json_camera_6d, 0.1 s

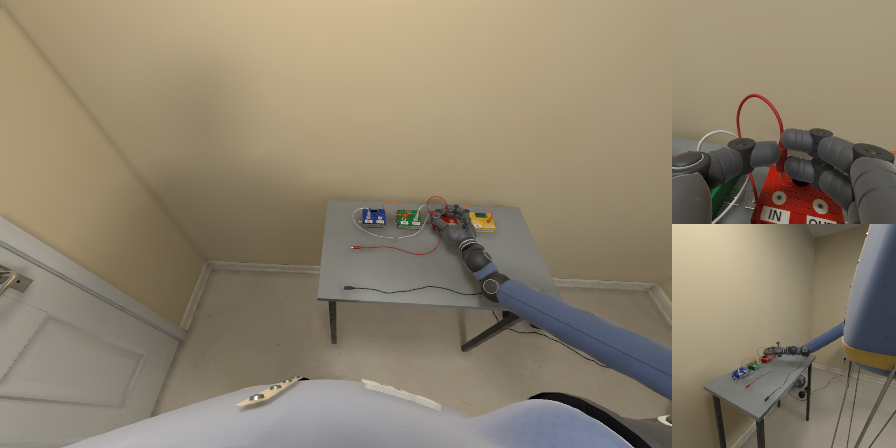R 434 -58 1052, -11 -69 72, 99 -8 7, 2, tips 0 -15 159, 15 6 161, -15 11 161. Base. Camera 904, -1 -61 -80
{"arm": {"position": [0.434, -0.058, 1.052], "rotation": [-0.009, -0.722, -0.692, 0.994, -0.083, 0.074], "gripper": 0.002, "thumb": [0.000, -0.015, 0.159], "index": [0.015, 0.006, 0.161], "middle": [-0.015, 0.011, 0.161]}, "base": [0.000, 0.000, 0.000]}

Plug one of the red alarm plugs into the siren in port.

{"arm": {"position": [0.434, -0.050, 1.060], "rotation": [-0.025, -0.716, -0.697, 0.994, -0.094, 0.060], "gripper": 0.000, "thumb": [0.000, 0.004, 0.146], "index": [0.015, -0.009, 0.151], "middle": [-0.015, -0.004, 0.152]}, "base": [0.000, 0.000, 0.000]}
